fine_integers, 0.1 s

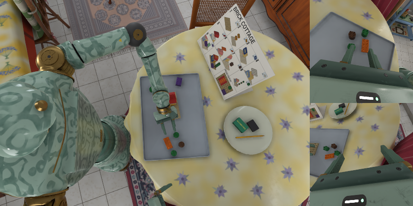R 465 -296 165, 72 26 -64, 34 -94 0, 110. L 474 12 83, 20 -74 -64, -96 -27 2, 41. Base. Camera 384 -83 1039, 2 25 -97, 100 -6 1
46483,-29609,16499,-26851,-4744,-12507,11000,47435,1177,8346,19575,-14757,9000,4140,0,0,0

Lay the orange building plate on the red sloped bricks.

46465,-29573,16484,-26834,-4747,-12516,11000,47048,-3058,6596,19876,-14357,9219,4140,-7,-7,0
